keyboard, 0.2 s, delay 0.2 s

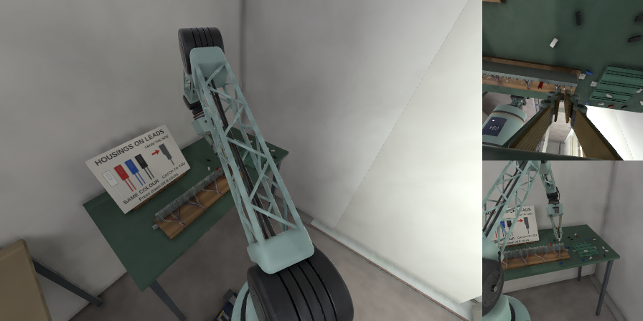R -111 692 869, 43 83 -37, 64 0 77, 10. Camera 820, 0 64 76, 100 0 0

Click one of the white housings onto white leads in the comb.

> x10
